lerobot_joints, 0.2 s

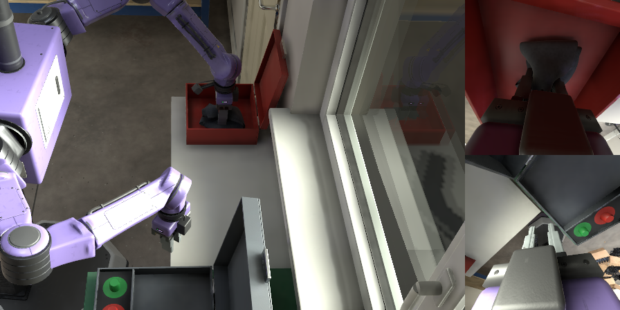R joints 111 62 64 114 -55 -96 103, 463 -264 151, 0 0 -100, -44 -90 0, 24. L joints 110 39 35 82 -47 -61 49, 557 321 24, 0 0 -100, 12 -99 0, 39. Torso joints 694. Base. Camera 568 -1078 1384, 2 67 -74, 100 5 7
{"right_j1.pos": 111.0, "right_j2.pos": 62.5, "right_j3.pos": 64.4, "right_j4.pos": 113.5, "right_j5.pos": -54.7, "right_j6.pos": -96.0, "right_j7.pos": 103.4, "right_grip.pos": 26, "left_j1.pos": 109.7, "left_j2.pos": 39.0, "left_j3.pos": 34.5, "left_j4.pos": 81.8, "left_j5.pos": -47.2, "left_j6.pos": -61.3, "left_j7.pos": 49.2, "left_grip.pos": 41, "t1.pos": 694.2, "forward.pos": 0.0, "left.pos": 0.0, "turn_left.pos": 0.0}

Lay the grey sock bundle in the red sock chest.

{"right_j1.pos": 111.0, "right_j2.pos": 62.5, "right_j3.pos": 64.4, "right_j4.pos": 113.5, "right_j5.pos": -54.7, "right_j6.pos": -96.1, "right_j7.pos": 103.4, "right_grip.pos": 26, "left_j1.pos": 110.1, "left_j2.pos": 39.1, "left_j3.pos": 34.4, "left_j4.pos": 81.9, "left_j5.pos": -47.0, "left_j6.pos": -61.5, "left_j7.pos": 49.3, "left_grip.pos": 84, "t1.pos": 694.2, "forward.pos": 0.0, "left.pos": 0.0, "turn_left.pos": 0.0}
